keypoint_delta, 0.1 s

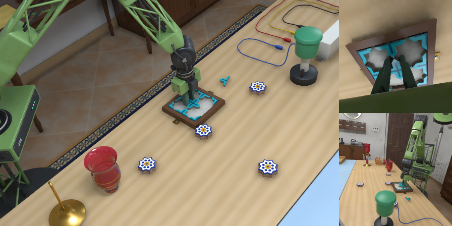R -62 1086 1180, 0 100 -1, 69 0 72, 24. Base. Camera 1098, -9 69 72, 99 13 0

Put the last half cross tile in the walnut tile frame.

R500492500494500494506500506 B500500500
